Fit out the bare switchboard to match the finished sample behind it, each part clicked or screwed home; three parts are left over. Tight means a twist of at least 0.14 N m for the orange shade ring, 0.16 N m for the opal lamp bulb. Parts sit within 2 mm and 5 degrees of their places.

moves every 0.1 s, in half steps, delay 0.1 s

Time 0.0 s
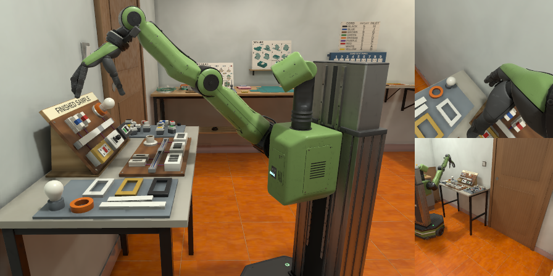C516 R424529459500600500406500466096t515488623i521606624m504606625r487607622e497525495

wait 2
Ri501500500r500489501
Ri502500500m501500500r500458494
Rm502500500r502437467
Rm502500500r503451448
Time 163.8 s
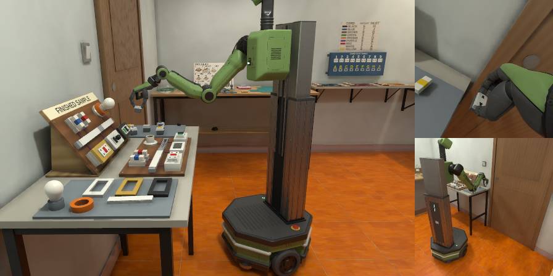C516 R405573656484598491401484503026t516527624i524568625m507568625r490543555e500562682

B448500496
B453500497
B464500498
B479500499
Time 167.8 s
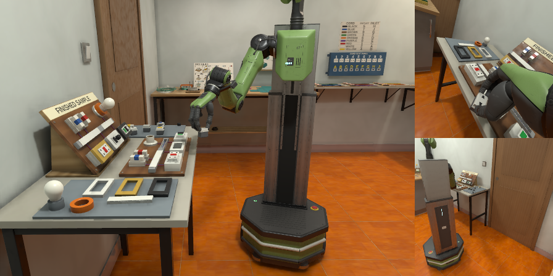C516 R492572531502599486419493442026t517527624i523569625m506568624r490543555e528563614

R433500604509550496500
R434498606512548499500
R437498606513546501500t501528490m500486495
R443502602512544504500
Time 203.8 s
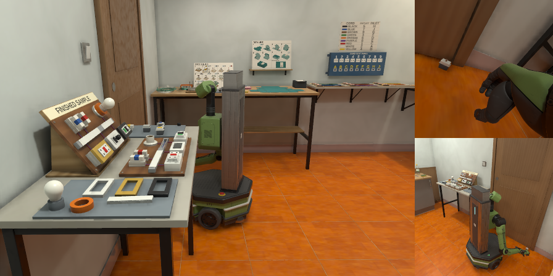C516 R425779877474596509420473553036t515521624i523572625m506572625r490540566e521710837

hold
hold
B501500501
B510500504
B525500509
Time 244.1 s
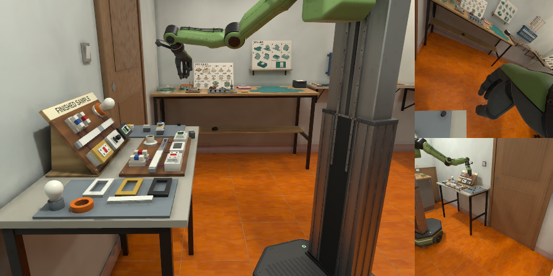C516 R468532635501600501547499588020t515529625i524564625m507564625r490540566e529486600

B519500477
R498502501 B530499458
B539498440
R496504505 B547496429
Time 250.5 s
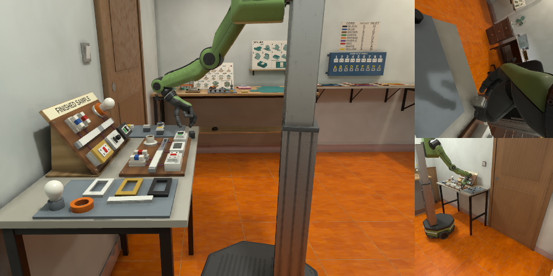C516 R472587595515587453591506541036t515521625i524572625m507573625r490540566e503509583

R515526483
R505524487
R508518490499500498500
R513510491497500492500
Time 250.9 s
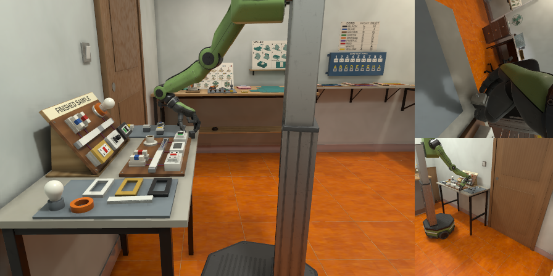C516 R476593591517586452592504540036t515521625i524572625m507573625r490540566e502509582

R510504493
R503500498
hold
hold
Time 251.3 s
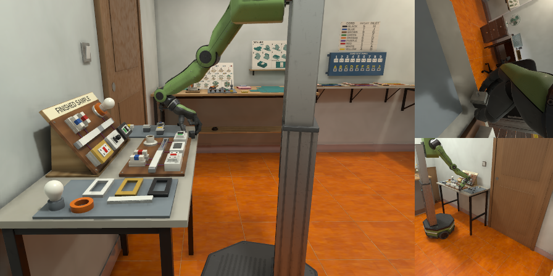C516 R478594589520585451592501539036t515521625i524572625m507573625r490540566e499508582

hold
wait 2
R501500502
hold
hold
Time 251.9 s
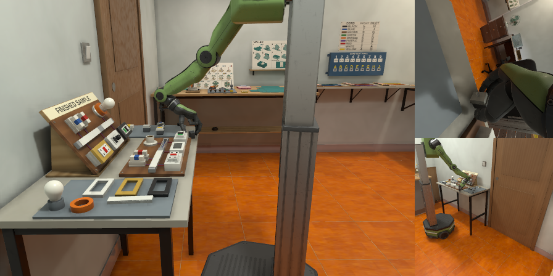C516 R478594590520585451592501539036t515521625i524572625m507573625r490540566e500508582

hold
Rt500509500i500492500m500492500
Rt500511500i500488500m500488500
Rt500504500i499499500m499499500
Rt501511497i499495498m499496498r500500498
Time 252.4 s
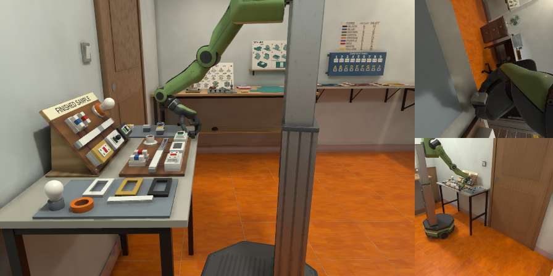C516 R478594590520585451592501539023t515528625i524566626m507566625r490540566e500508582

Rt502520493i498491497m499492496r500500497
Rt503525491i498487497m500487496r500500497
R494498502501500502500i498487496m500489496r500500497
R486494507503500508500t502522492r500500497
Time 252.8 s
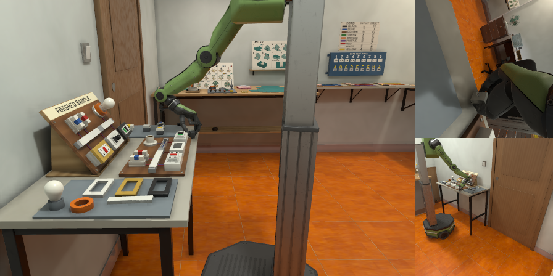C516 R478594590520585451592501539017t515533623i523565625m506564624r490540564e500508582

R487486509i499487496r500500497
R501476504499500498500r500500497
R496470508
R477470520501500502500r500501497
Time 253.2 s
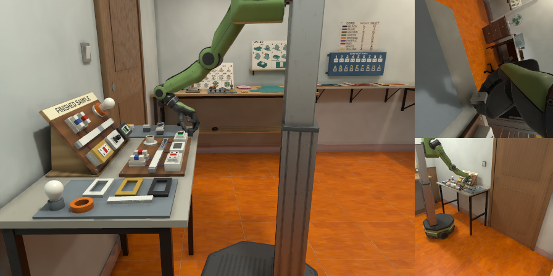C516 R477591591518586452592503540017t515532624i524564625m506564625r490540560e503510582

R464468529502500506500
R461466532
R475472524498500497500i498488496r500501499
R498482508494502487500
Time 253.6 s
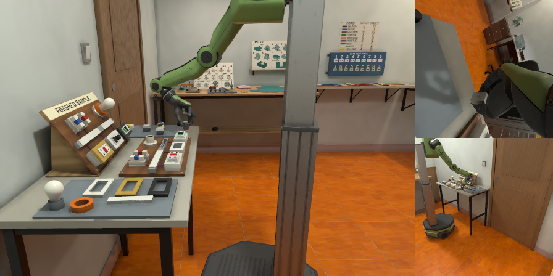C516 R470584597516587453591505540017t515532624i524564625m507564625r490541557e499507585

R512492497494502485500
Rr499501499
hold
hold
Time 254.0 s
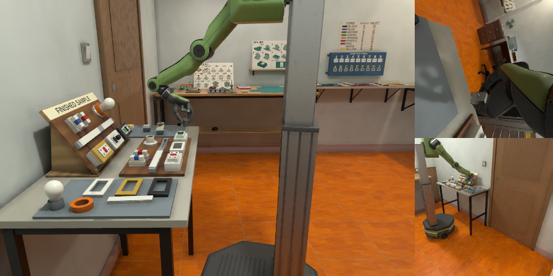C516 R471582597523583449592499539017t515532624i523564625m507564625r490542556e493501587

hold
R482500510505498514500
R465498519512496528500
R461492522515494536500
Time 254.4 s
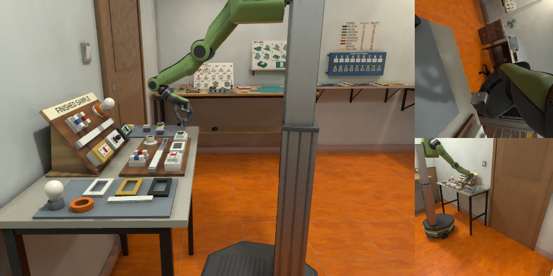C516 R469582598519585451592502540017t515532624i523564625m507564625r489543555e495503587

R466484518514494539500
R479474512516492538500
R492468506516492538500
R506462501516492538500
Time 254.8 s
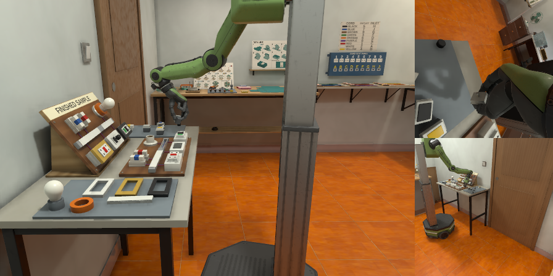C516 R461579603497592461586522545017t515532624i523564625m507564625r489543555e509512585

R522454493515490536500
R534448486515490536500
R536450482511490531500
R535456481509492523500
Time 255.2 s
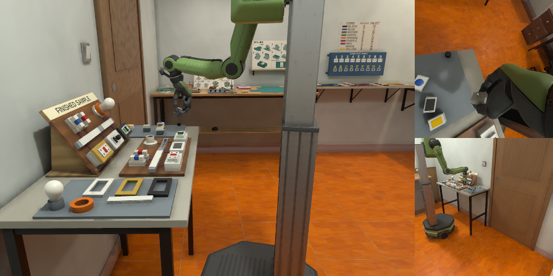C516 R465569602473592471574539555017t515532624i523564625m507564625r489543555e529520582

R524474486503496512500
R508492494
R497500499500500500500
hold
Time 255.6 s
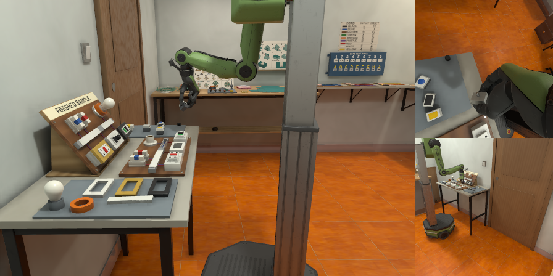C516 R470563600464590473568544559017t515532624i523564625m507564625r489543555e540522580

hold
hold
B500500502
B500500508
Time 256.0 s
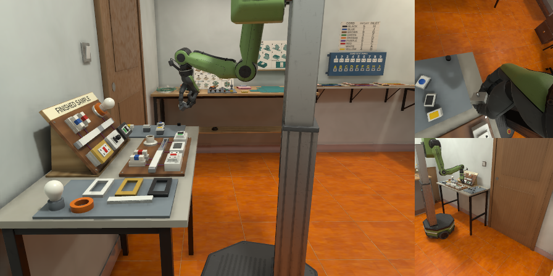C516 R470563600464590473567544559017t515532624i523564625m507564625r489543555e540522580

R500500500 B500500518
B500500529
R499500498 B500500540
R499500498500498500500 B500500549
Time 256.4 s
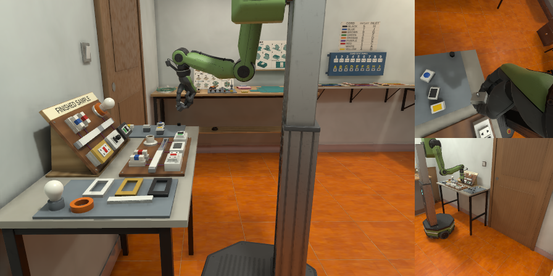C516 R466563596466590472564544562017t515532624i523564625m507564625r489543555e537522579

Rt504522492 B500500557
B500500564
B500500570
R499498498 B500500575
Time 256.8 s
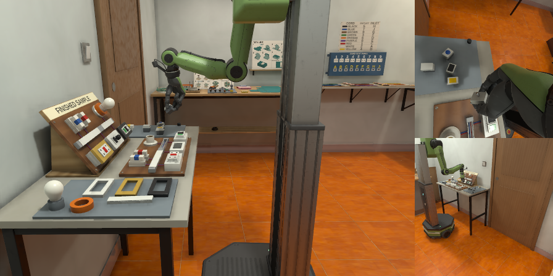C516 R454563580471589466553545572017t515532624i523564625m507564625r489543555e527522576

B500500577
B500500579
B500500579
B500500578
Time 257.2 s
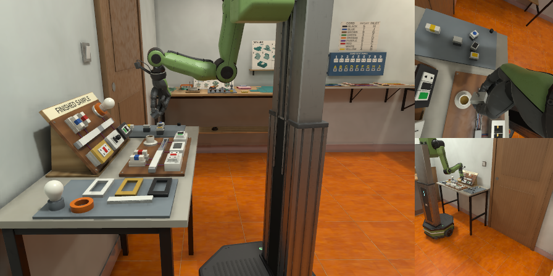C516 R442563555480589460534545583017t516532624i523564625m507564625r489543555e515522568

B500500574
B501500570
B501500564
B500500557
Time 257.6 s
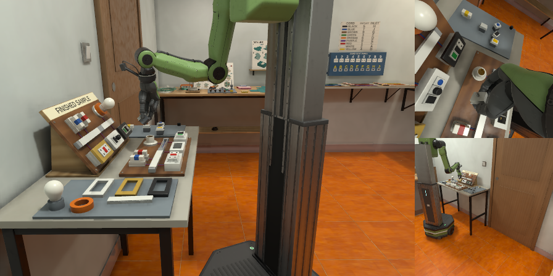C516 R437563529489589457515545588017t516532624i523564625m507564625r489543555e504522558

B500500549
B500500540
R501500502 B500500530
Rt502522492 B500500520
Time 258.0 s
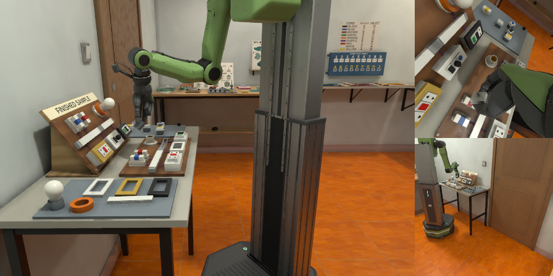C516 R437563511496590456501544590017t516532624i523564625m507564625r489543555e499522551

B500500509
R501500502
hold
hold
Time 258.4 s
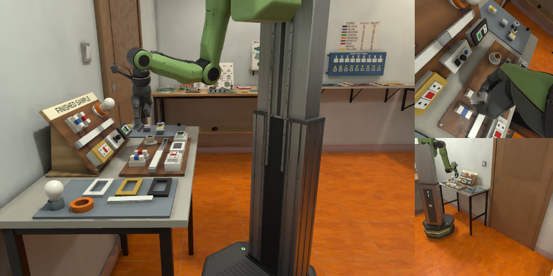C516 R437563507498590456497544590017t515532624i523564625m507564625r489543555e498522549

hold
hold
R503500508503484498500
R508500519507466495500
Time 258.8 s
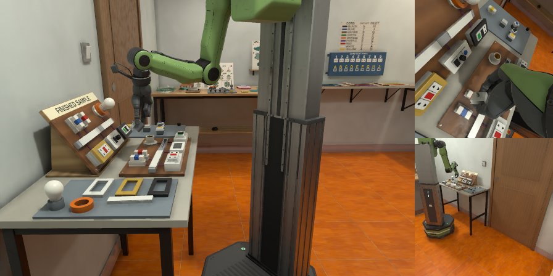C516 R437563508499590456496544590017t515532624i523564625m507564625r489543555e498522549

R511500527508454494500
R511502531509448492500
R511502534510446490500
R512500535510444490500
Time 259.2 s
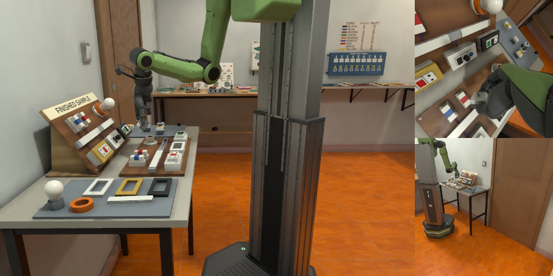C516 R440563514518592464467540586017t515532624i523564625m507564625r489543555e498521554

R514500539511444488500
R515502540513444487500
R517502542513444484500
R516502545513444484500
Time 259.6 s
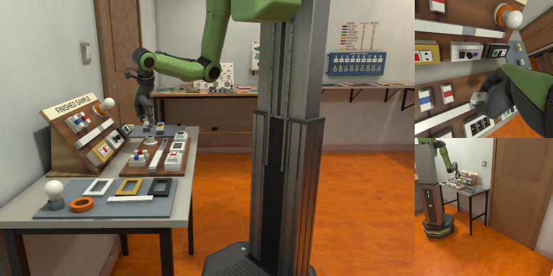C516 R444563524538591485437537568017t515532624i523564625m507564625r489543555e498520560

R517502546515446483500
R517504549514446481500
R517504549514446478500
R518504551516448477500
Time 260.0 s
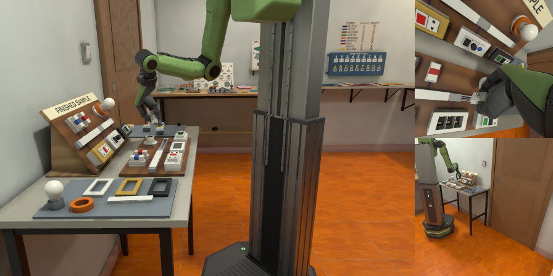C516 R448564535550585513419541542017t515532624i523564625m507564625r489543555e499518567

R518504551515448475500
R519504552514450474500
R519504552515450473500
R517504554514450471500
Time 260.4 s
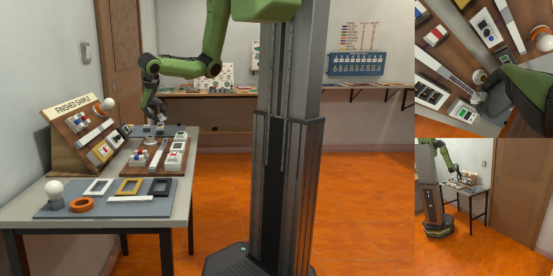C516 R452564548555572543417554515017t515532624i523564625m507564625r489543555e500517573

R516504552515452468500
R519504552513454467500
R519506552512454465500
R518506551511454463500
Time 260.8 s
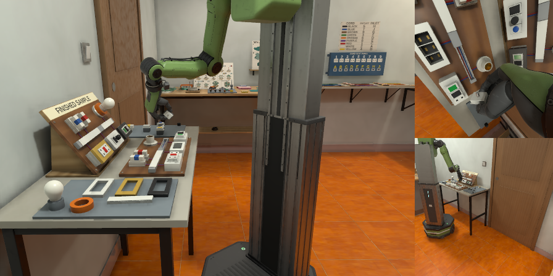C516 R456564560550553568431572494017t515532624i523564625m507564625r489543555e501515578

R517504549510456462500
R515504550510456462500
R514504549509458460500t501522492i499488496
R513504547508458458500
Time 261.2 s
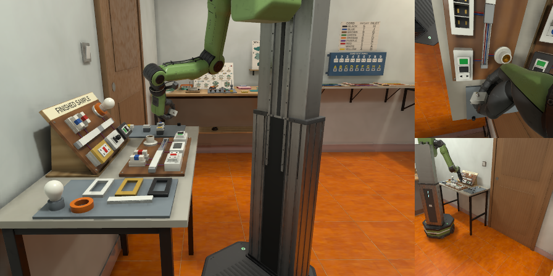C516 R459565572536535587459589481017t515532624i523564625m507564625r489543555e503513581

R510504544507460457500
R510504544507460457500
R509502542504460456500
R507502542504460456500
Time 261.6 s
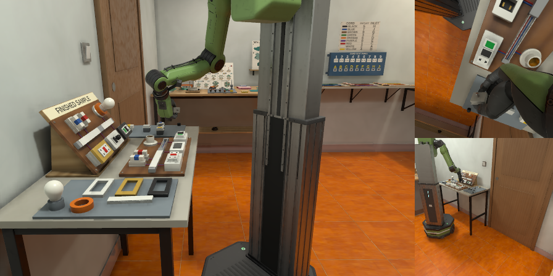C516 R461565582517521596496598479017t514532624i524564625m507564625r489543555e504512584

R505502540503462454500
R504500538501462456500
R502500538501462456500
R499500537500462454500
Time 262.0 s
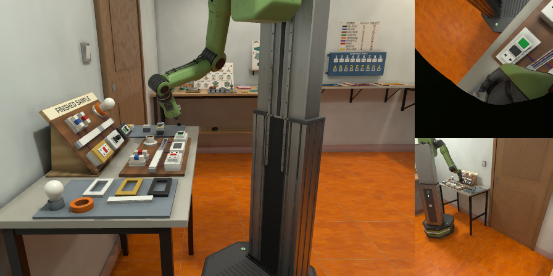C516 R461565591494518598535593485017t514532624i524564625m507564625r489543555e505510587

R499500534500462454500
R499500534498464455500
R497498534498464455500t503522492m499489495
R495498532499464452500
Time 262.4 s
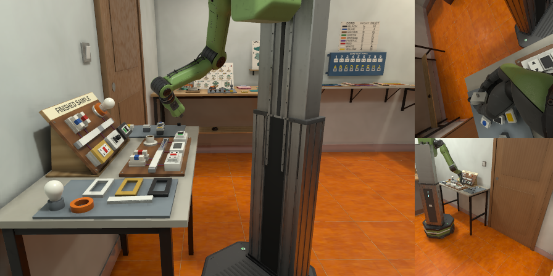C516 R459566599474524593566575499017t514532624i524564625m507564625r489543555e505509590

R497498531498464451500
R496498529497464453500
R493496529497466453500
R495498528497466453500
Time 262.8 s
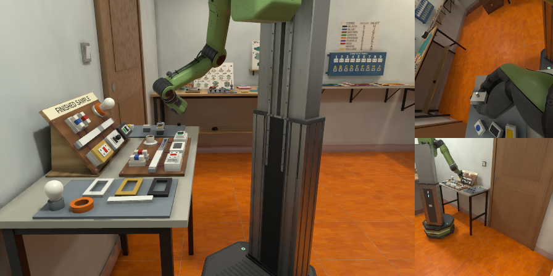C516 R458566605461538584586547519017t515532624i524564625m506564624r489543555e505506593

R496500527497468453500
R495504525496472455500
R495522518495480457500
R495540513494488463500
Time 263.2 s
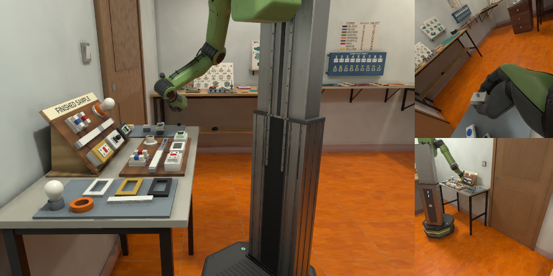C516 R457568610459554573591516538017t515532624i524564625m506564624r489543555e505504596

R493554505495502475500
R495560496494512485500
R500560490495516486500
R506554491498516487500
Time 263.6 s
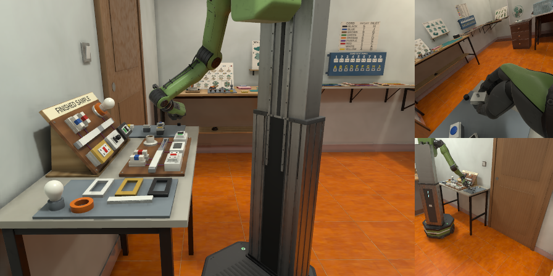C516 R456580611472564572594501535017t515532624i524564625m506564624r489543555e500509588

R504532495499510491500
R501510497
Rt504522492m499490496
hold
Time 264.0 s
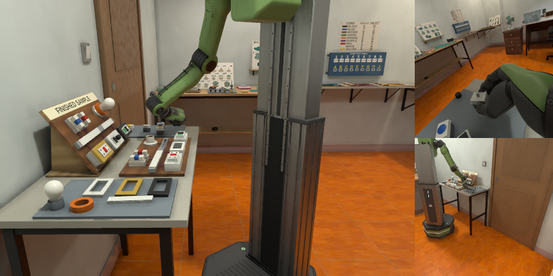C516 R457586610481566573596496529017t515532624i524564625m506564624r489543555e495512580

hold
hold
R501500497
R501500497
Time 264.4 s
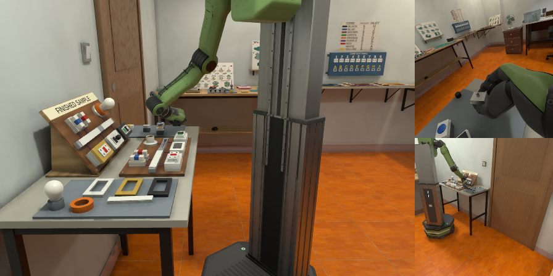C516 R457586610480566572596496529017t515532624i524564625m505564624r489543555e495512580

hold
hold
R497516499498502501500
R497530499497506502500
R499528498497506502500
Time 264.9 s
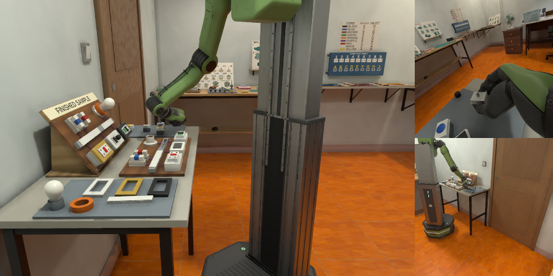C516 R457587610481567572596497529017t515532624i524564625m505564624r489543555e495513579

R501520497
R502516499498502501500
R500514500498502501500
hold
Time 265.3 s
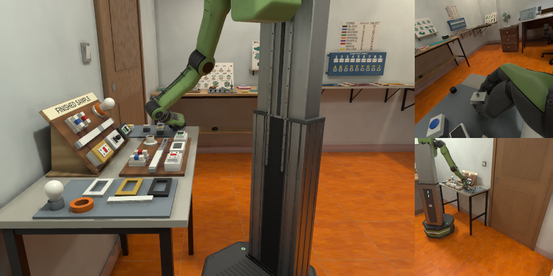C516 R457592610482568572597498526017t515532624i524564625m505564624r489543555e492514576

hold
hold
hold
Rt501511497i499493498m500495498
Rt499500500i500499500m500499500
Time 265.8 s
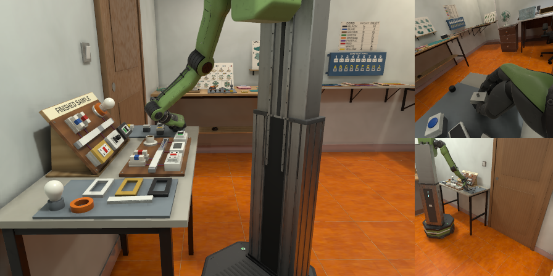C516 R457593610482568571597499525017t515532624i524564625m505564624r489543555e491514575

Rt500499500i500502500m500501500
Rt500498500i500503500m500503500
Rt500497500i500504500m500504500
Rt500491500i500508500m500508500r500499503
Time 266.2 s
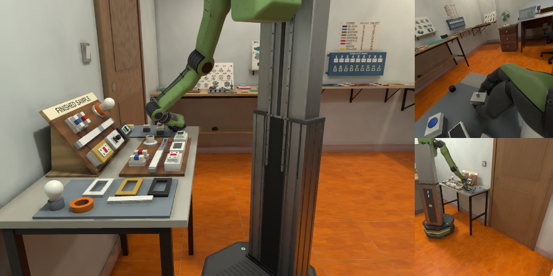C516 R457593610482568571597499525021t515529624i524566625m506565625r489543555e491514575

Rt500490500i500508500m500508500r501498506
Rr501497506
Rr500499506
Ri499501500r500500504
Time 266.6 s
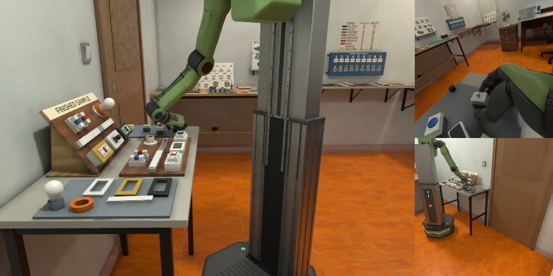C516 R457593610482568571597499525040t515520624i524575625m506574625r490540561e491514575

R500486500502498499500r500500503
R499460498504496499500m501501500r500500502
R498438501508490504500
R497424507508484512500
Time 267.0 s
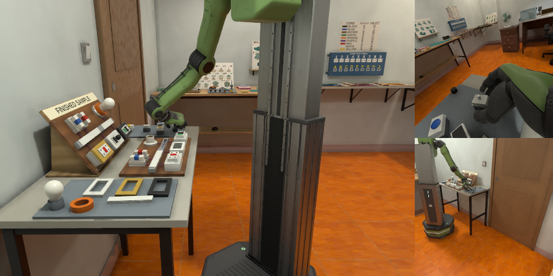C516 R457589610481567572596498527042t515519624i523575625m506575625r490540565e493513578

R501416509507480517500
R506410508507478524500
R507418503507488532500
R503438498507504542500
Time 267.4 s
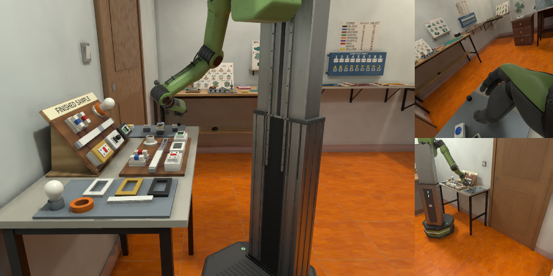C516 R456572611463560571591508540042t515519624i523575625m507576625r490540566e503506593

R500460493507518549500
R495476489506526552500
R494482487504530553500
R494486485502530552500
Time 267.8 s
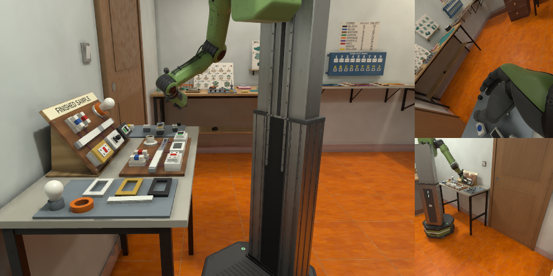C516 R456561609453541578587538532042t515519624i523575625m507576625r490540566e505501599

R497486485502530552500
R496486483502530552500
R496486483500532553500
R495488482500530553500
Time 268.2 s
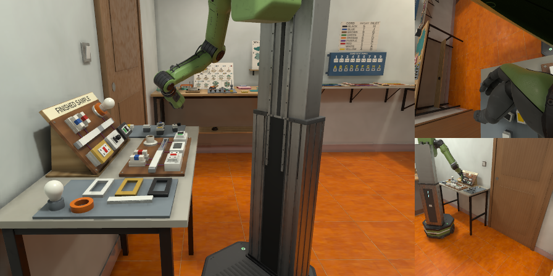C516 R455557606460522589571569515042t515519624i523575625m507576625r490540566e504501599

R494486480499530552500
R492486481499530552500
R491484480497530553500
R490484478495530552500
